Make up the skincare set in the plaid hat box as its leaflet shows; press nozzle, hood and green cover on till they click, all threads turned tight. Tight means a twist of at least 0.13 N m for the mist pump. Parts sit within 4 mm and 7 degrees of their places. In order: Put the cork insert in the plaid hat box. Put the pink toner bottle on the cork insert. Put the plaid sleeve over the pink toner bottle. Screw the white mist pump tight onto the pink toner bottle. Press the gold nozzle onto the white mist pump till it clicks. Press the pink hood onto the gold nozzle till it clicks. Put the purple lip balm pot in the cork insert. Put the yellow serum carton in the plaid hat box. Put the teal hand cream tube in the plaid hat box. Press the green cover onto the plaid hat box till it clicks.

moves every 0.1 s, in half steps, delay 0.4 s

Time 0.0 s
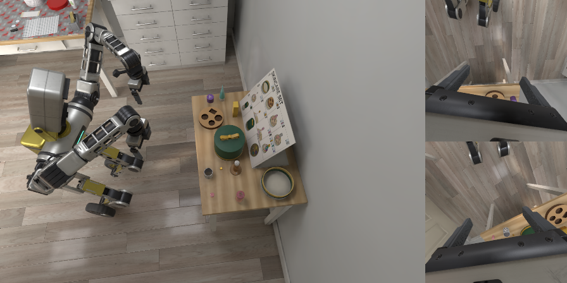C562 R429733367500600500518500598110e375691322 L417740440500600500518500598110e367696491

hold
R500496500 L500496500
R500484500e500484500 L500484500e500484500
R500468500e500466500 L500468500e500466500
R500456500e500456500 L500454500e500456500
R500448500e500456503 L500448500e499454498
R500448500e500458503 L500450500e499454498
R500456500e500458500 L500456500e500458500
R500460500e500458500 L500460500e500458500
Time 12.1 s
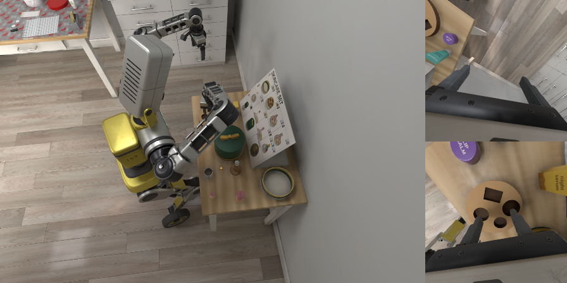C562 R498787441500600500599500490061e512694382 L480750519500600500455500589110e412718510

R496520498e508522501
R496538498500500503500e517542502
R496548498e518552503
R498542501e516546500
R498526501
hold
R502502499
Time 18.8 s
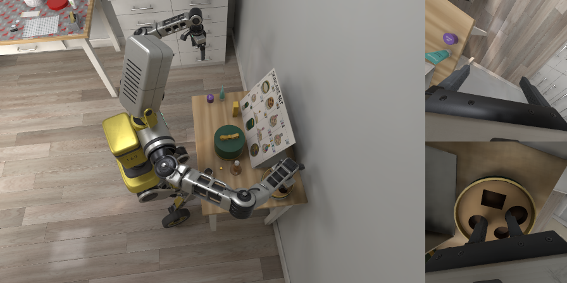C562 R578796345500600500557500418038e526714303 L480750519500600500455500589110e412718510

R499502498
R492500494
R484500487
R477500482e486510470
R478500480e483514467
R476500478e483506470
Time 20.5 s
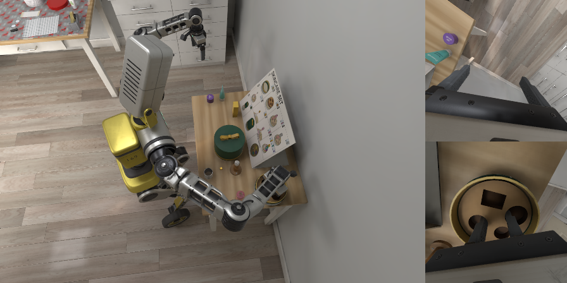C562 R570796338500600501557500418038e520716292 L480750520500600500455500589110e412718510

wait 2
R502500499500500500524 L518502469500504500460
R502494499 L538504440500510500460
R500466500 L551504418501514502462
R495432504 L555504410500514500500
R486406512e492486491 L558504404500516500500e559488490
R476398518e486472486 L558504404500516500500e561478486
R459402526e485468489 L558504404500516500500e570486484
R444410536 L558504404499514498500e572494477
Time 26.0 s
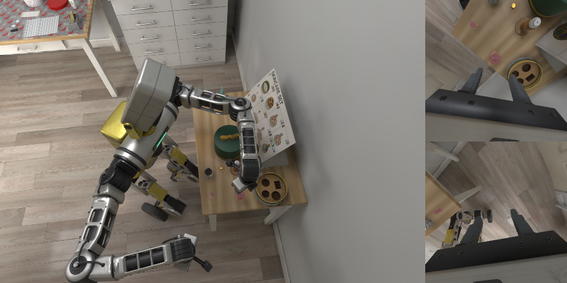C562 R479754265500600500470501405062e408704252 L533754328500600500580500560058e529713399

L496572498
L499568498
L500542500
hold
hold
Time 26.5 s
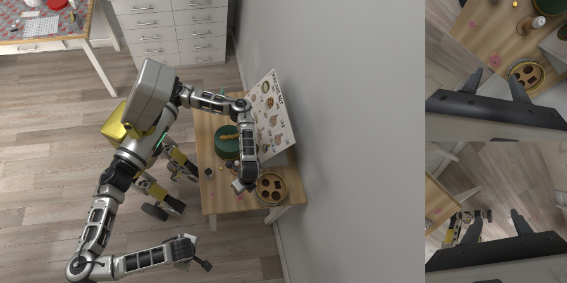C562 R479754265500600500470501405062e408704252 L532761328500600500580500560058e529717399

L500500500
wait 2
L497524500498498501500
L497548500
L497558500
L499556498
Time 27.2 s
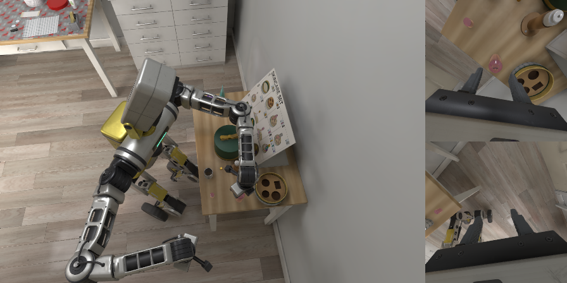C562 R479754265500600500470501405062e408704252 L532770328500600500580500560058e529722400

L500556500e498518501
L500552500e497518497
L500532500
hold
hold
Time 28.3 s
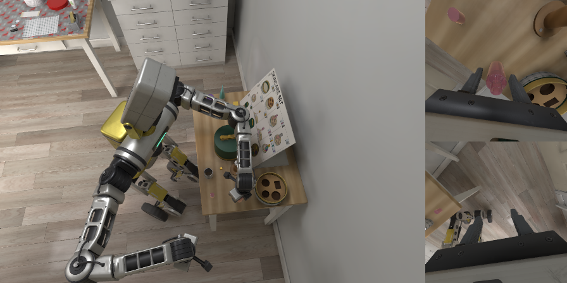C562 R479754265500600500470501405062e408704252 L532788328500600500579501561058e529731400

L505452503500500500495
L519428510
L539422522
L561438535
L577462545
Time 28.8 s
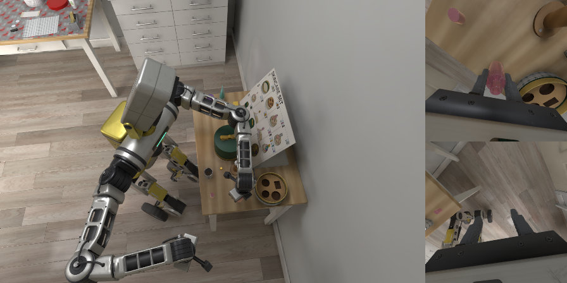C562 R479754265500600500470501405062e408704252 L532787328500600500579501561034e529730400

L585480549
L589488551
L580506546e505494522
L565532537e503506516
L543548524e501520507
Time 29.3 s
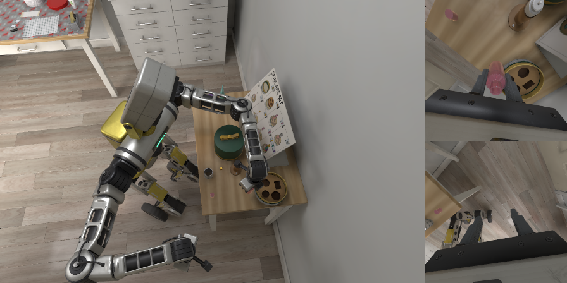C562 R479754265500600500470501405062e408704252 L547771337499600500579501561034e532722408

L519546510e500520503
L504530502
L500514500
hold
L497500500
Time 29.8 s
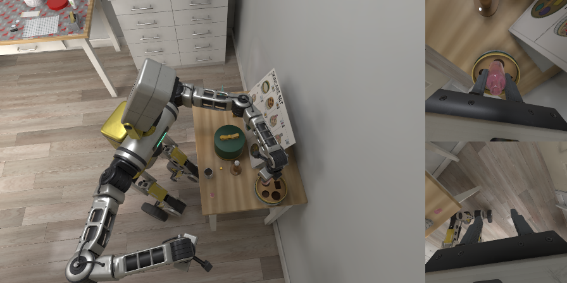C562 R479754265500600500470501405062e408704252 L564777346499600500579501561034e532724411

L497500500
hold
hold
L503504497
L506508498501500502500
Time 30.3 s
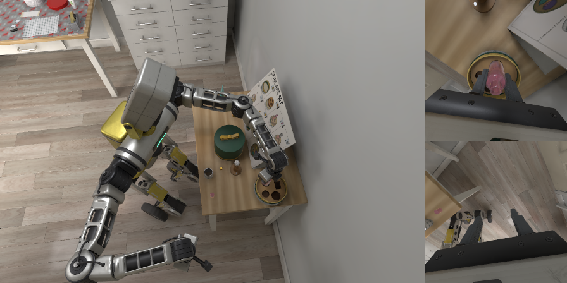C562 R479754265500600500470501405062e408704252 L563780346500600500579500561034e532725411

L503508497
L500506500
L500510500
L500514500
L499522498
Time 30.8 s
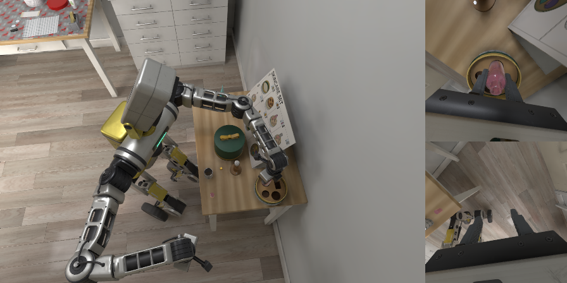C562 R479754265500600500470501405062e408704252 L564781346499600500579501561034e532726410

L500524500
L500516500
L500506500
hold
hold
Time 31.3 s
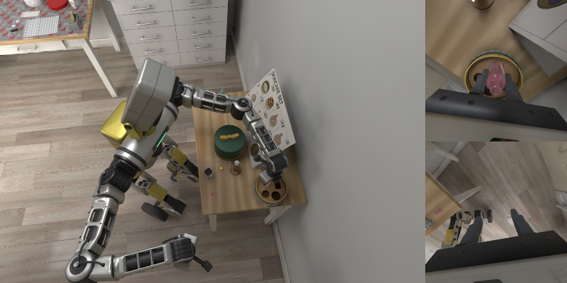C562 R479754265500600500470501405062e408704252 L564785346499600500579501561034e532728410

L500502500500500500528
hold
hold
hold
L500480500
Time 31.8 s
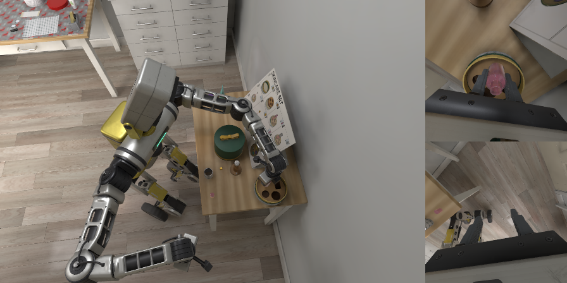C562 R479754265500600500470501405062e408704252 L564787346499600500579500561035e531729410

L500448500
L488424502
L470420504500502500500
L441438510500504500500e507470536
L415468516500506500500e507482546
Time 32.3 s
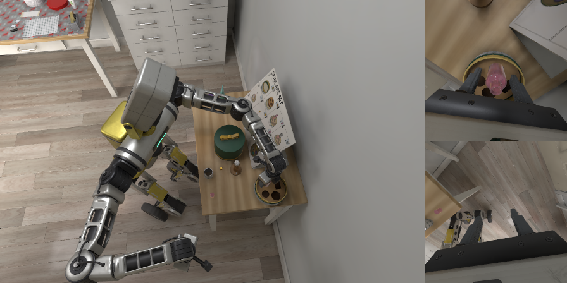C562 R479754265500600500470501405062e408704252 L564784346499600500579500561062e532727410

L398488518500508500500
L390496518501508502500
L390494518501508502500
L392496520501508502500
L390496518500508503500
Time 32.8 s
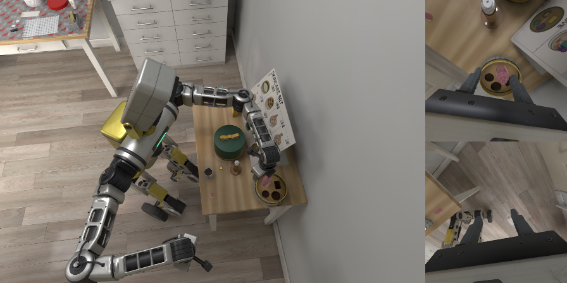C562 R479754265500600500470501405062e408704252 L550769348500600500581500558062e533721419

L389496517500508503500
L389500517501508502500e501494492
L390508518501508502500e500498484
L405526517500506503500
L428552511500504503500
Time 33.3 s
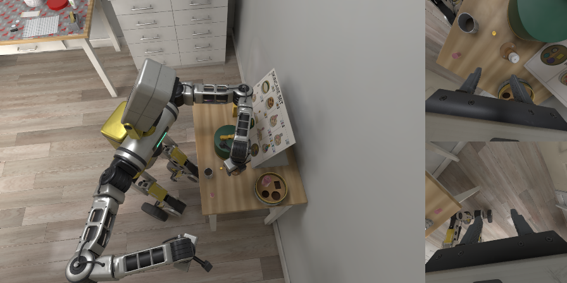C562 R479754265500600500470501405062e408704252 L520767353500600500586500552062e534722424

L455562506
L478554502500502500500
L493536501
L497516500
hold
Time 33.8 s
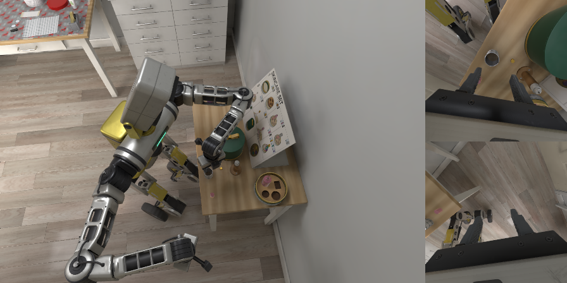C562 R479754265500600500470501405062e408704252 L496775358500600500588500547062e533726419

L500500500
hold
hold
L500524500
L498548501
L500556503
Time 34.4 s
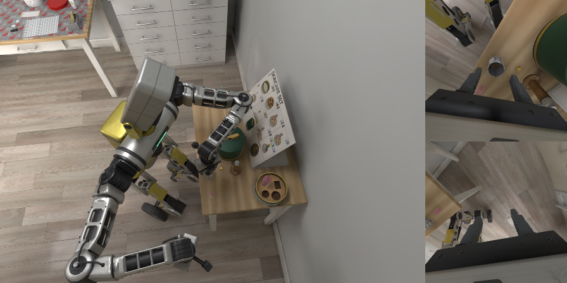C562 R479754265500600500470501405062e408704252 L495781358500600500589500546062e533729419

L500550500
L500532500
hold
hold
hold
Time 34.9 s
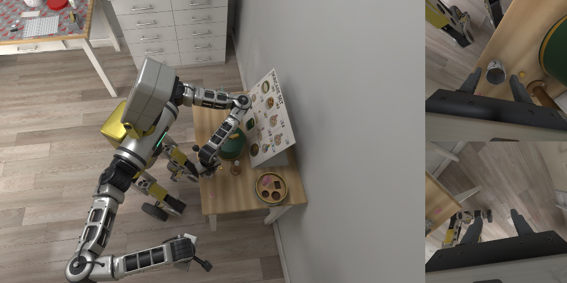C562 R479754265500600500470501405062e408704252 L495791358500600500589500546062e532735420

L500500500500500500473
hold
hold
hold
L502482499
L506450498500500500494
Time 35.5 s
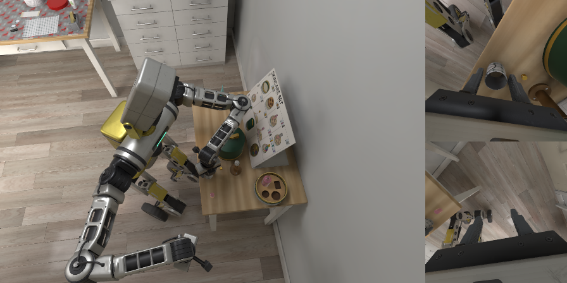C562 R479754265500600500470501405062e408704252 L494793358500600500589500546040e532736420

L520426496500498500500
L542418494500496500500
L566426489501492502500
L587444485501490502500
L595460483500490500500e503470516
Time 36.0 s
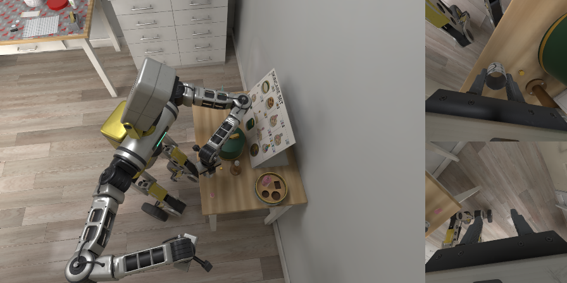C562 R479754265500600500470501405062e408704252 L496784358500600500588500547040e533731420

L600468482499488498500
L601470484499488498500
L601470484500490500500
L602470482502490499500
L601470481500488497500
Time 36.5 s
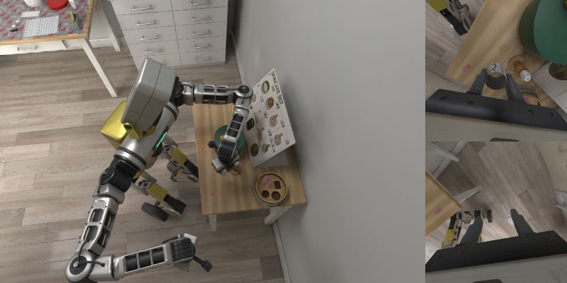C562 R479754265500600500470501405062e408704252 L519769354499600500584501555040e533722424

L602470482500488497500
L601470484500488497500
L592486483499490498500e496480454
L581516485499492498500
L556538489500494497500
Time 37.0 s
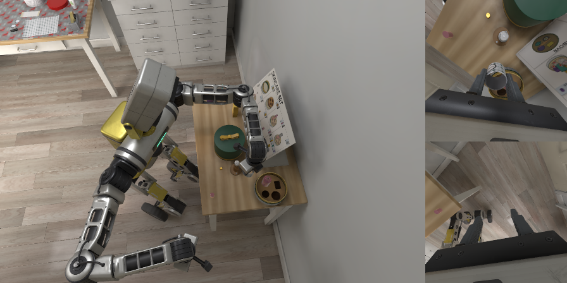C562 R479754265500600500470500405062e408704252 L547761349499600500578501563040e533718419

L526544494
L506534498
hold
L500506500
hold
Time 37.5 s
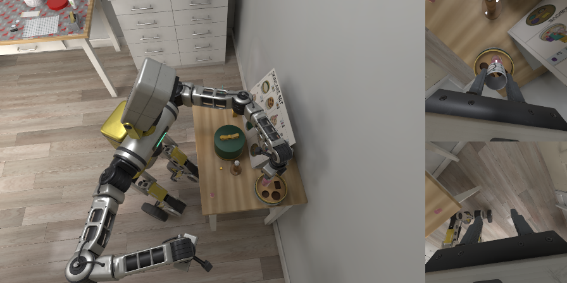C562 R479754265500600500470500405062e408704252 L564765346499600500573501568040e532718410

hold
hold
L497502500
L496506501
L498512501
L500518500
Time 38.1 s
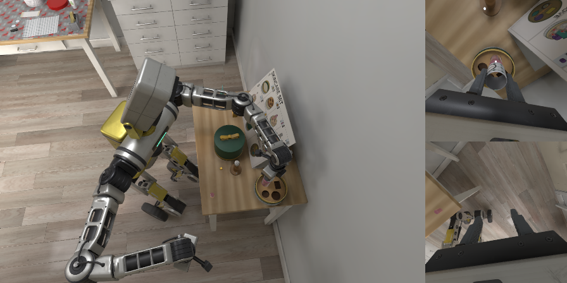C562 R479754265500600500470501405062e408704252 L564767346500600500573500568040e532719410

L500532500
L500548500
L501560502
L500560500
L500554500
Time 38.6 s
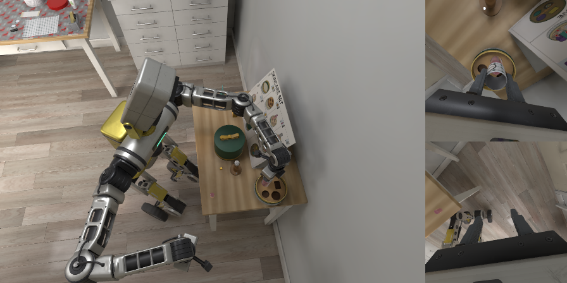C562 R479754265500600500470501405062e408704252 L564771346500600500573500568040e532721410

L500544500
L500526500
hold
hold
hold
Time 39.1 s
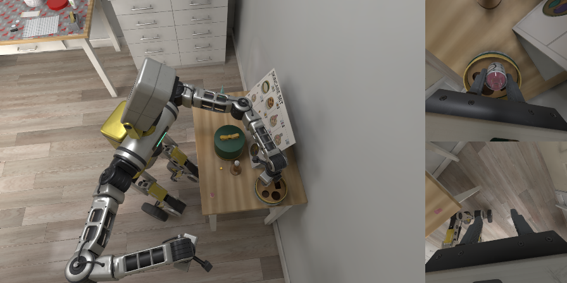C562 R479754265500600500470501405062e408704252 L564786346500600500573500568040e532729410

hold
R529512520497472487504 L500500500500500500514
R559524542494442471500 L500496500
R577532561498426460500 L500470500e504476499
R585534570504420452500 L498438501500498500500
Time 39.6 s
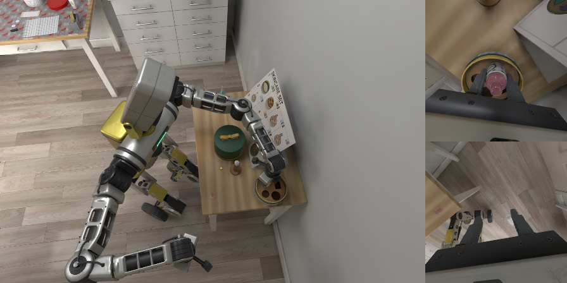C562 R479754265500600500470501405062e408704252 L564787346500600500573500568041e531729410

R587534573512424449500 L491420505500492500500
R584530573517432449500 L476422512500482500500
R577526571523446450500e512530495 L452444527500462500500
R572522568529458450500e519534497 L428472539501444502500
R565520563533468452500e519544497 L416488546501434502500
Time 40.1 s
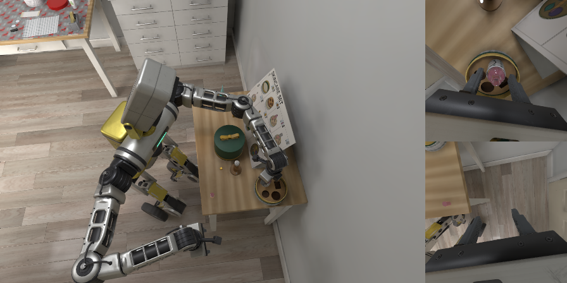C562 R496761278530595509527501404066e411707251 L563778346500600500572500569055e532725411

R561518558535476455500 L413492549501432502500
R560514554537482456500 L413492549498432501500
R560512554538488458500 L416492546498434501500
R564516558538490461500 L431494536501446502500
R568516563536492465500 L451496525501462502500e498492523
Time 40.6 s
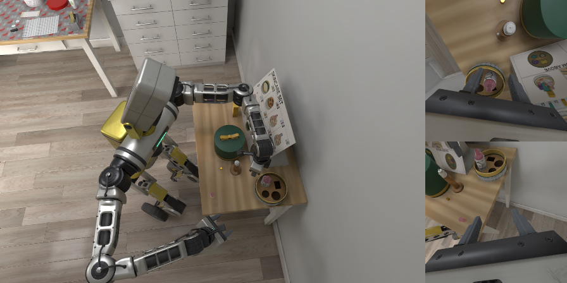C562 R517769298557564551566500425066e418719250 L545767357500600500530500595055e533721427

R565516563529496473500 L475498513500480503500
R560514559520498481500
R548510548511498488500 L498500501
R532508536 L500502500501500502500
R515504518
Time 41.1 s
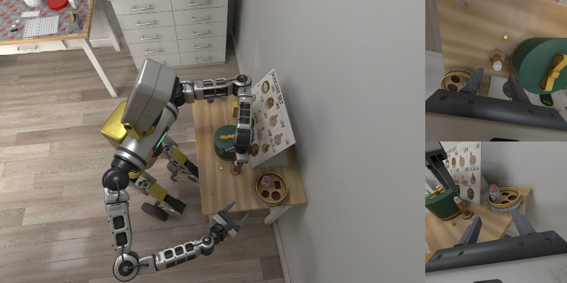C562 R534773314566525571573501431066e429746257 L529766365500600500488500599055e533720437

R505502506
hold
hold
L499524498499500498489
L499548498
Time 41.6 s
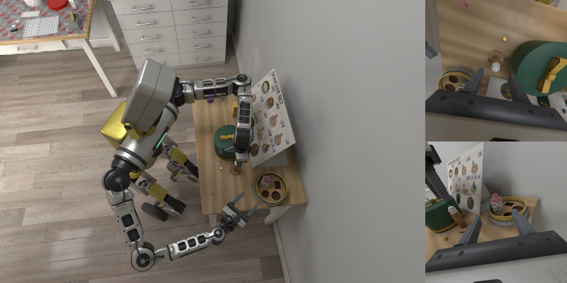C562 R542774322567518572573500432066e437753262 L529766365499600500488500599055e533720437

L500560500
L500554500
L500534500502500499500
hold
hold
hold
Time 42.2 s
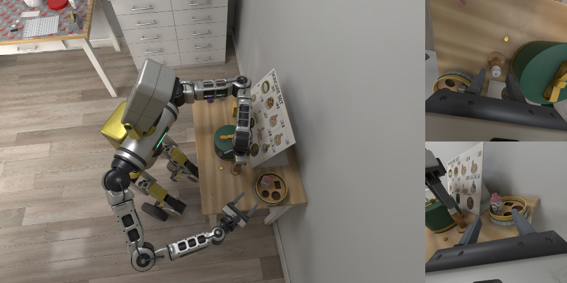C562 R542774322567518572573500432066e437753262 L529775365500600500488500599044e532726437

L500500500500500500460
L500500500500500500460
L500500500500500500460
hold
L500482500
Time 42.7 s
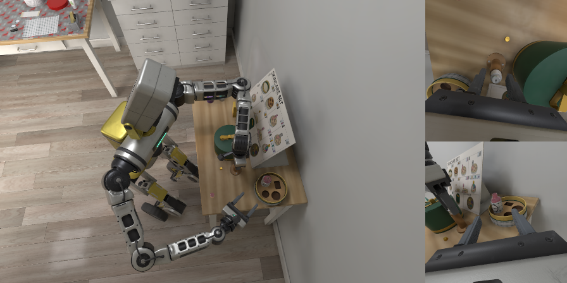C562 R542774321567518572573500432066e437753262 L529778365500600500488500599040e532726437

L500452500
L499426498
L499410498
L510412494500486500500
L531428484500462500500e502460480
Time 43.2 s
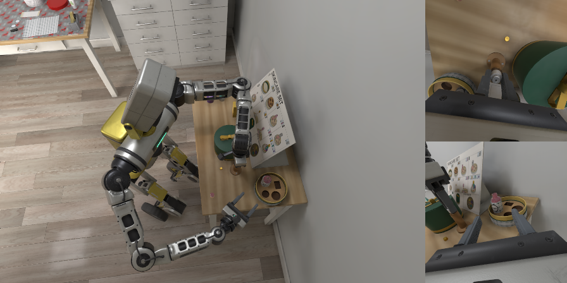C562 R542774321567518572573500432066e437753262 L529775365500600500487500599023e532726437

L551452473500440500500e501464470
L563472466500424500500
L567486462500416500500
L572488461499414498500
L572488461499414498500
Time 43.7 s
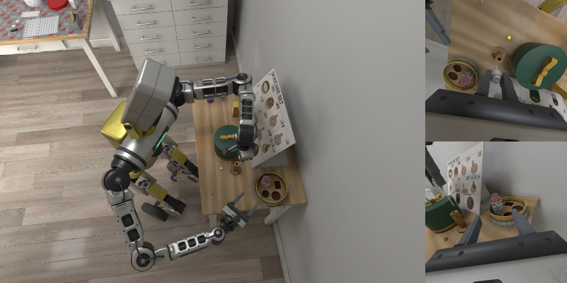C562 R542774322567518572573500432066e437753262 L535753362500600500463500593023e533714432

L570488462499414498500
L569496464500416497500
L566506463500420497500
L551520473500440497500e493498454
L525532487499470498500
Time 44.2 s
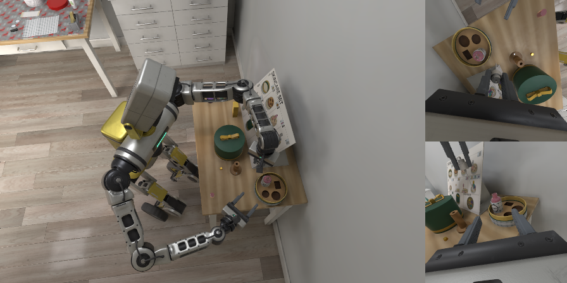C562 R542774321567518572573500432066e437753262 L554750351499600500407499538023e533711418

L507528496
L503516500
L500504500
hold
hold
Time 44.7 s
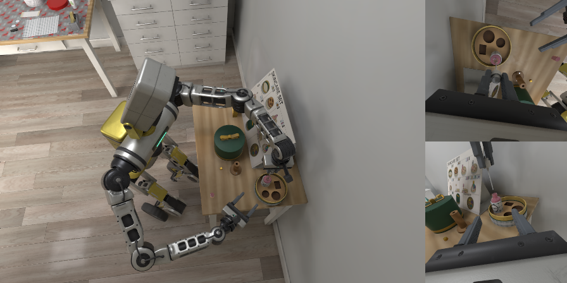C562 R542774322567518572573500432066e437753263 L564754346500600500400500495023e531712409

hold
L500510500
L500520500
L501532502
L503542500
L502554499
L499560498
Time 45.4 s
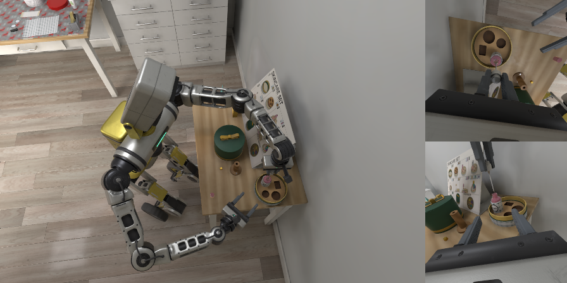C562 R542774322567518572573500432066e437753262 L564756346500600500400500495023e532713409

L500552500
L500536500
L500518500
hold
hold
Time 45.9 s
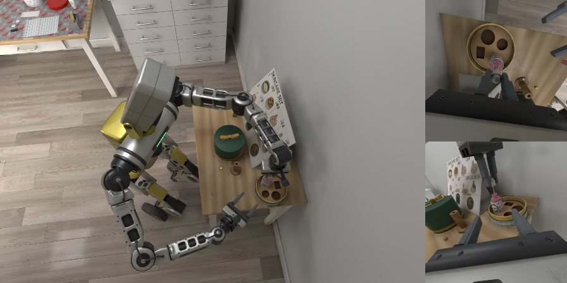C562 R542774322567518572573500432066e437753262 L564769346500600500400500495023e532720410

L500500500
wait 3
L500502500
L500504500
L500508500
L500512500
L500514500
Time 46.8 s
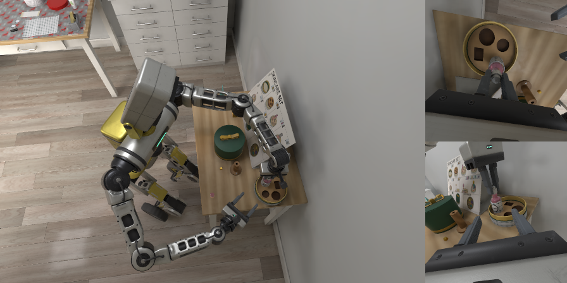C562 R542774322567518572573500432066e437753262 L564773346500600500400500495023e532722410

L500514500500506500500
L500510500500542500500e500496503
L500506500500580500500
L500506500500598500500
L500506500500602500500
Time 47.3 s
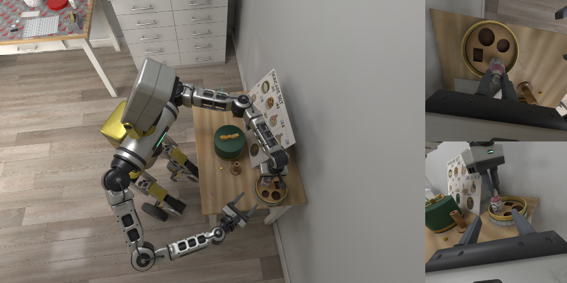C562 R542774322567518572573500432066e437753262 L564776346500600500400500497023e532723410

L499506498500604500500
L499506498500604500500e500498500
L499506498500604500500
L500506500500604500500
L498506501501602502500
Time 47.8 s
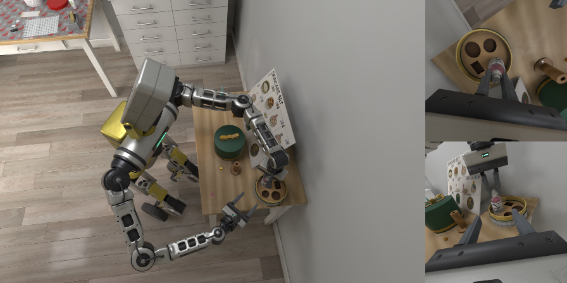C562 R542774322567518572573500432066e437753262 L564776346500600500432500573023e532723410

L498506501501602502500e500500500
L498506501501604502500
L498506501501604502500
L498506501501604502500e500500500
L498506501501604502500
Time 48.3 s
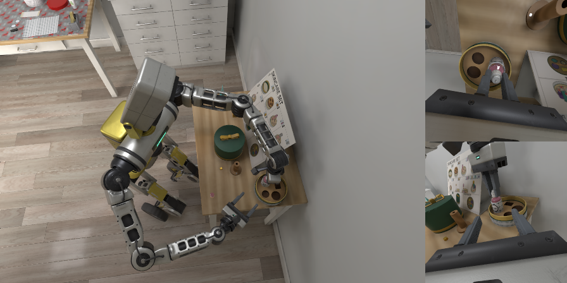C562 R542774321567518572573500432066e437752263 L564776346501600500519500598023e532722410

L498506501501602502500
L498506501501602502500
L498506501501604502500e500494500
L498506501501604502500
L498506501501602502500
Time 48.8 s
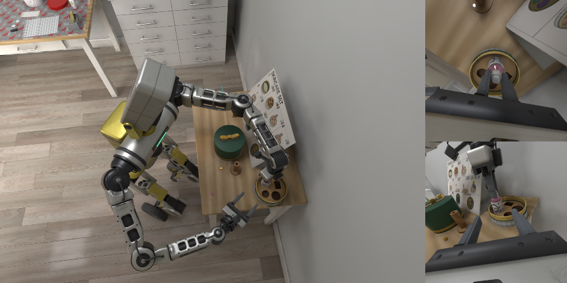C562 R542774322567518572573500432066e437753262 L564776346501600500591500541023e532722411

L498506501501602502500
L498506501503604500500
L500506503502604499500e502500499
L500506503500604500500
L501506502501604502500
